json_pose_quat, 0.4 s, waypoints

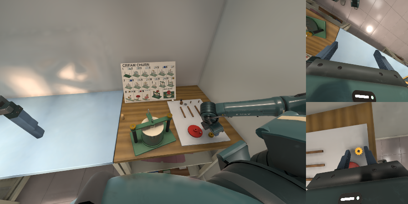R 263 -477 916, -11 -49 -86, -98 21 0, 41. L 338 214 1201, 0 0 -100, 0 100 0, 110. Base. Camera 106 -35 1409, 69 -31 -66, -42 -91 0
{"right": {"position": [0.263, -0.477, 0.916], "rotation": [0.203, 0.607, -0.750, 0.164], "gripper": 0.041}, "left": {"position": [0.338, 0.214, 1.201], "rotation": [0.000, -0.001, 1.000, 0.000], "gripper": 0.110}, "base": [0.000, 0.000, 0.000]}

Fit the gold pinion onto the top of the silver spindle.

{"right": {"position": [0.261, -0.476, 0.879], "rotation": [0.198, 0.607, -0.752, 0.164]}}
